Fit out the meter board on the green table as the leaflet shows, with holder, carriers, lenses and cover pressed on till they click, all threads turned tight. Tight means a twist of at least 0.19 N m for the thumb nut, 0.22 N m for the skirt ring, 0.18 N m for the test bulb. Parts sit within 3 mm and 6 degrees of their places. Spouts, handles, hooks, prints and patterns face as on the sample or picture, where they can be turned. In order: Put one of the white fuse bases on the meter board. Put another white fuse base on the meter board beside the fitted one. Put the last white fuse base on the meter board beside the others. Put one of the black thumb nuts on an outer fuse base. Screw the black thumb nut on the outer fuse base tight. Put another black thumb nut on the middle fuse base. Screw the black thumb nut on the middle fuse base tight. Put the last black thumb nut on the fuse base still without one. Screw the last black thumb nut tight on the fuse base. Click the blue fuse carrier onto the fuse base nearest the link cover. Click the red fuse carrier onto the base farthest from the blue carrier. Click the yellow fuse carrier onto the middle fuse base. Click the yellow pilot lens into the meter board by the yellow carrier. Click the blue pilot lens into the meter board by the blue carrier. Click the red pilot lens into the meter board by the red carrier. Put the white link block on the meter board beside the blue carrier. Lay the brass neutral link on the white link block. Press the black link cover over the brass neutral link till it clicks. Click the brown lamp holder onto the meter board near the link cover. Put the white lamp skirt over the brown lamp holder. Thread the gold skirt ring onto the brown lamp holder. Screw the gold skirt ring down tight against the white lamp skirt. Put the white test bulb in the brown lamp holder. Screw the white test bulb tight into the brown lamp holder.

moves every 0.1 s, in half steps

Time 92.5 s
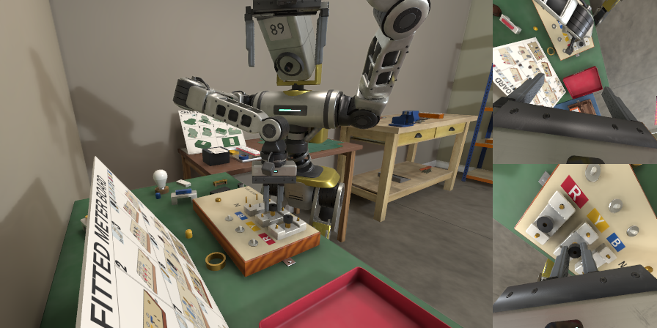C516 R516576398500600500401500513022e459500435 L518487370500600500600500491110e580459393

R501506502501606502500
R501506502501606502500
R501506502501606502500
R501506502501606502500
R501506502501606502500
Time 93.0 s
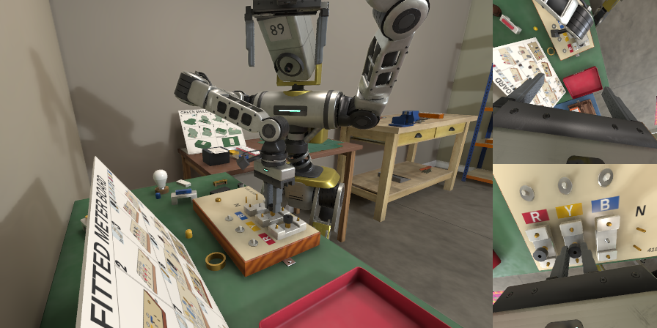C516 R516576398500600500453500589022e460496436 L518487370500600500600500491110e580459393

R501506502501606502500
R503506500501606502500e516478498
R503506500500598500500
R503506500500562500500
R503506500502524499500
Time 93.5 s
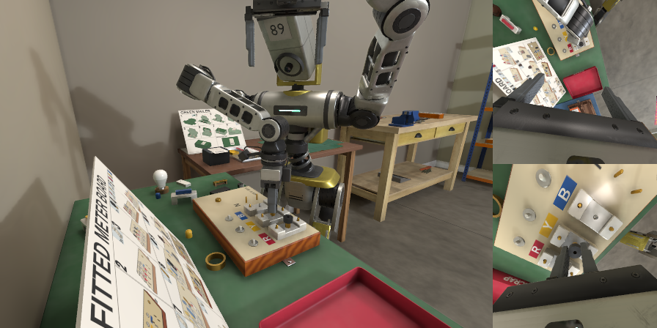C516 R516576398500600500526500597022e462491436 L518487370500600500600500491110e580459393

hold
hold
R503506500500500500510
hold
hold
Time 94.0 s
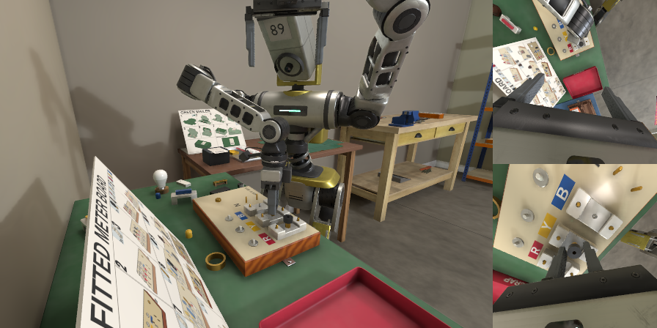C516 R517576398500600500527500596032e463491436 L518487370500600500600500491110e580459393

hold
R500500500500494500500
R500500500500456500500
R500500500500412500500
R500500500500392500500
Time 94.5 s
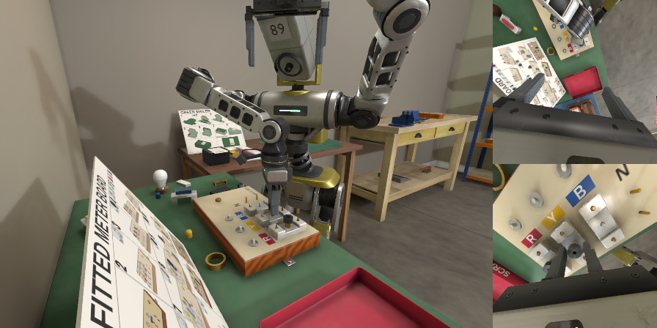C516 R517576398500600500485500599032e462493435 L518487370500600500600500491110e580459393

R500500500500388500500
R500500500500388500500
R500500500500386500500
R499500498500386500500
R500500500500388500500
